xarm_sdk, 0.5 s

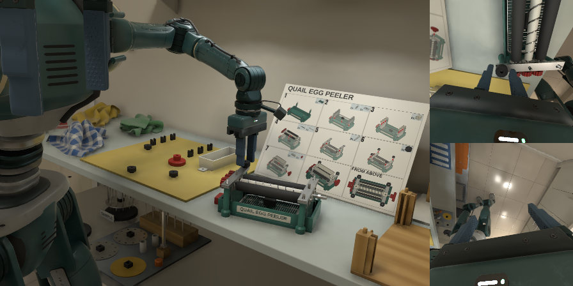R 303 -373 1243, 0 0 -100, 0 -100 0, 110. L 411 331 955, 1 0 -100, -51 -86 0, 35. Base. Camera 481 -707 1304, -14 95 -28, 99 16 4
right.set_servo_cartesian([303.2, -372.9, 1242.7, 179.9, 0.0, 0.0])
right.set_gripper_position(850)
left.set_servo_cartesian([410.6, 330.9, 955.4, -179.8, -0.4, -30.4])
left.set_gripper_position(269)
base.move(0.0, 0.0, 0.0)

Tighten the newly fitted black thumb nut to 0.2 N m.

right.set_servo_cartesian([303.2, -372.7, 1242.9, 179.9, 0.0, 0.0])
left.set_servo_cartesian([411.0, 330.8, 955.4, -180.2, -0.5, 30.3])
base.move(0.2, 0.1, 0.0)
